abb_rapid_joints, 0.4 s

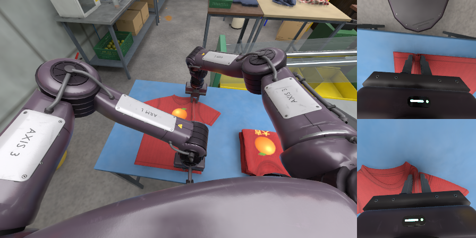R joints 87 17 -120 44 -65 19 -37, 629 -225 14, 0 0 -100, -35 -94 0, 20. L joints 94 -12 -117 105 -62 -4 5, 262 -88 15, 0 0 -100, 35 94 0, 20. Torso joints 724. Base. Camera 124 -17 622, 54 -12 -83, -22 -98 0
T_ROB_R: MoveAbsJ [87.3,16.6,-120.0,44.3,-65.4,19.5,-36.9], vmax, fine, tool0;
T_ROB_R: g_MoveTo 19.8;
T_ROB_L: MoveAbsJ [93.5,-12.2,-117.0,104.8,-62.2,-3.7,4.7], vmax, fine, tool0;
T_ROB_L: g_MoveTo 19.8;
Set_torso [723.7];
Set_base [0.0,0.0,0.0];

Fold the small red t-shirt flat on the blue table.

T_ROB_R: MoveAbsJ [87.0,16.6,-120.1,44.0,-65.1,19.6,-37.1], vmax, fine, tool0;
T_ROB_R: g_MoveTo 16.8;
T_ROB_L: MoveAbsJ [93.3,-12.3,-117.3,104.7,-62.0,-3.9,4.7], vmax, fine, tool0;
T_ROB_L: g_MoveTo 16.8;
Set_base [-0.1,0.0,0.0];
